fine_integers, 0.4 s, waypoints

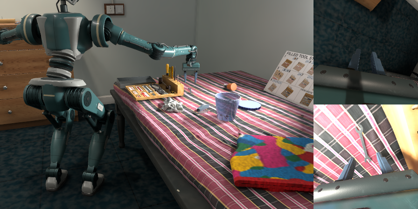R 355 -696 68, 0 -1 -100, -16 99 -1, 57. L 459 314 182, 34 0 -94, 60 -77 22, 28. Base. Camera -1512 -808 575, 92 17 -34, 18 -98 0
35474,-69579,6753,2560,-31262,152,5662,45931,31380,18193,28081,10123,4996,2849,0,0,0

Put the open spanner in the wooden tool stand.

33784,-69972,2686,2568,-31259,142,2512,45929,31372,18191,28081,10122,4999,2849,0,1,0
